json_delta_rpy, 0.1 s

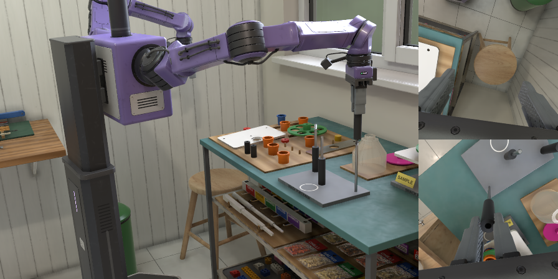R 515 -554 267, 0 -2 -100, 50 87 -2, 19. L 454 354 266, 0 0 -100, 0 100 0, 94. Base. Camera -528 -1541 634, 47 83 -30, 86 -51 -7

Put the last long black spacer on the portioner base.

{"right": {"position": {"x": -0.4, "y": 0.3, "z": -2.0}, "grip": 0.00}}
